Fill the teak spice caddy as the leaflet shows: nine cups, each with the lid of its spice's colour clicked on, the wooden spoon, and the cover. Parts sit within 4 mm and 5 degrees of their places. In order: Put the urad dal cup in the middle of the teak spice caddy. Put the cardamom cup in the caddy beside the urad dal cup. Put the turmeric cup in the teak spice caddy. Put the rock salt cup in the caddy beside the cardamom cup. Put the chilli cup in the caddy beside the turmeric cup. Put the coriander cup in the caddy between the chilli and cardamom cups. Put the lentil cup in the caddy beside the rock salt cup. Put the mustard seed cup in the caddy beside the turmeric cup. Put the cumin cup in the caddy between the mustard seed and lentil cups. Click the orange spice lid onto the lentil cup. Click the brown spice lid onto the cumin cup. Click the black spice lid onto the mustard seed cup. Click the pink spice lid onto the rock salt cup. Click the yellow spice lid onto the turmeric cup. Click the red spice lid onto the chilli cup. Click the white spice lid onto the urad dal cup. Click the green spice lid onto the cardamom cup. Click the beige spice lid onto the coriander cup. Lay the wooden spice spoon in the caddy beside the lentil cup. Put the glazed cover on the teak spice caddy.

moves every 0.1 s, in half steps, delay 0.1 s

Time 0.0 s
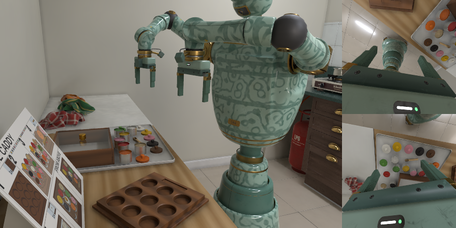C516 R471556567500600500564500423110e500479630 L520553477500600500435500576110e576497431

hold
B501502501
B505506502
L502500499 B511511504
B516517506
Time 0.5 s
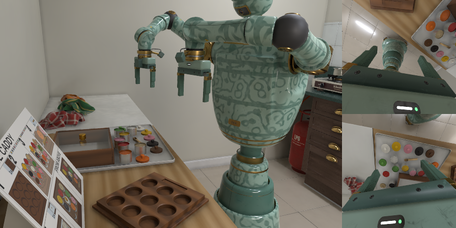C516 R471557564500600499564499424110e499479626 L521552474500600499435500576110e577497428

B520523508
B523527509
B526529510
R502498499 B527530510
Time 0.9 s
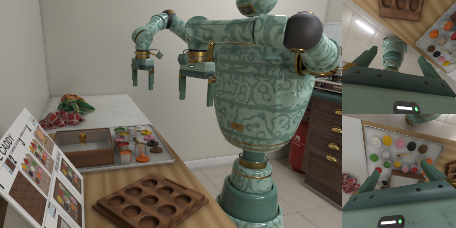C516 R470557549500600500566500425110e498479614 L522553460500600500433500574110e579497418

B527531510
B526530510
B525528509
B521523508
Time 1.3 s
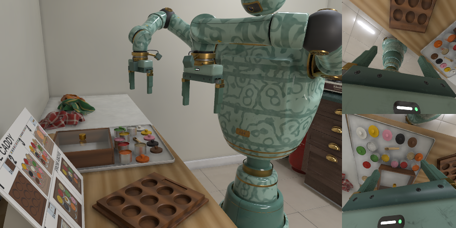C516 R470556528500600500568500427110e495479594 L524553441500600500431500572110e582497400

B517519507
B512513505
B506507502
hold
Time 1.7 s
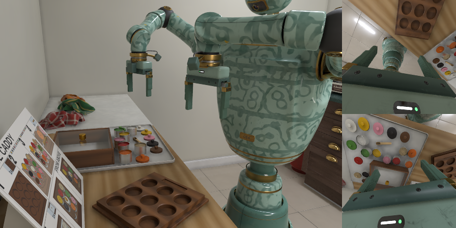C516 R470556516500600500570500428110e494479581 L525553430500600500430500571110e585497389

hold
hold
hold
hold
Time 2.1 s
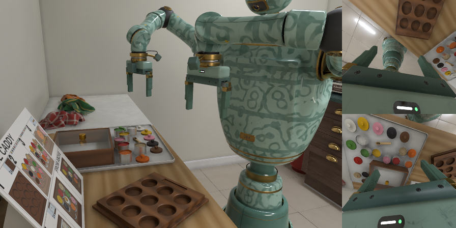C516 R470557516500600500570500428110e494479581 L525553430500600500430500571110e585497388

hold
hold
hold
hold
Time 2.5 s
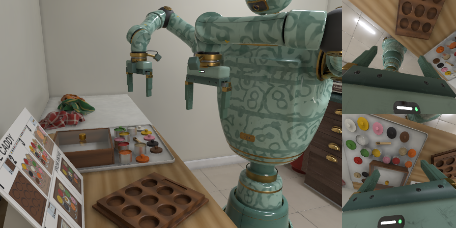C516 R470557516500600500570500428110e494479581 L526553431500600500430500571110e585497389

R508500507500506500460 L515488494
R515500515502514499500 L531474486
R522498524502524499500 L550460478
R528498531501530497500 L562452471
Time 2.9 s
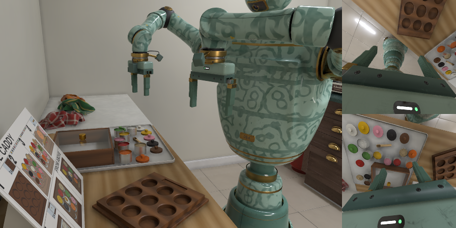C516 R472557518500600500565500424070e495478582 L529549429500600500430500571110e588496387

R533498537503534496500 L571442467
R535498540503536496500 L577436466
R536498542503538496500 L580434464
R536498542503538496500 L580434464
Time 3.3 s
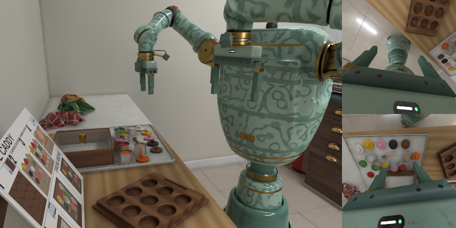C516 R479557527503600500540499408070e505476589 L546536420499600499430500571110e607488381

R531498545503538496500 L571442467
R524500546503538496500 L560452472
R515500549502538495500 L545464478
R504500550502538495500 L531474486502500499500
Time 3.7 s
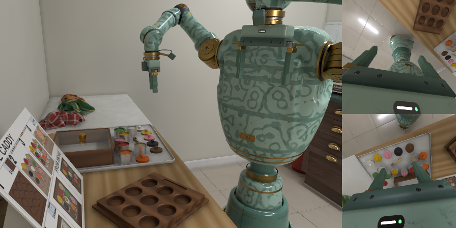C516 R484557535505600500517499401070e512474593 L558526415499600499430500571110e619484379

R490500549502538495500 L517486493
R479500545503538496500
R469500544501538497500
R463500538501538497500
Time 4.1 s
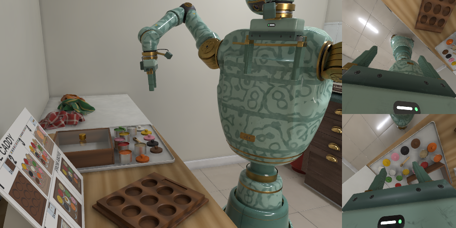C516 R481557545509600499489500401070e520472595 L561524413499600500430499571110e624483379

R462502534500538496500
R462506531500538496500
R462510531501538497500
R463516529499538498500
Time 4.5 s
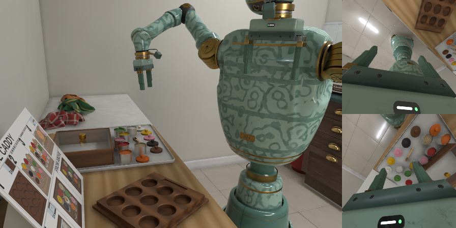C516 R473557552511599495462500407070e519473595 L561524413500600500430500571110e623483379

R467526527499538498500
R471534522499538498500
R477540517498538496500
R482544514498538496500
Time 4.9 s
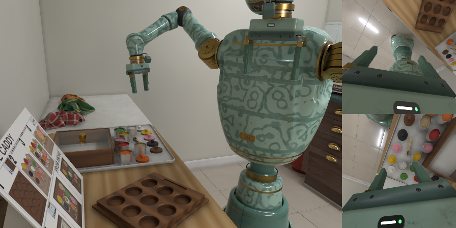C516 R466563557511599491438500422070e516476596 L561524413500600500430500571110e623483379

R488548511499536498500
R489550508497538499500
R488548507497538499500
R487548509497538499500
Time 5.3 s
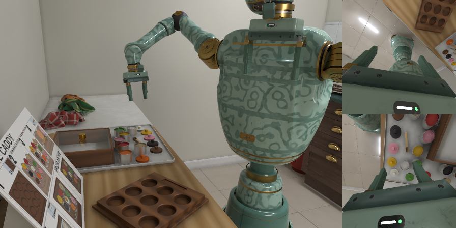C516 R463575560510598486417500444070e511483597 L561524413500600500430500571110e623483379

R487548509497538499500
R487548509497538499500
R486548508498538501500
R486548508498538501500
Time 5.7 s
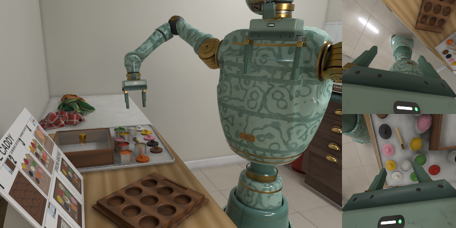C516 R460584561507598482406501466070e508487598 L561524413500600500430500571110e623483379

R487548509496538500500
R489548508496538500500
R487548509496538502500
R487548509498536501500
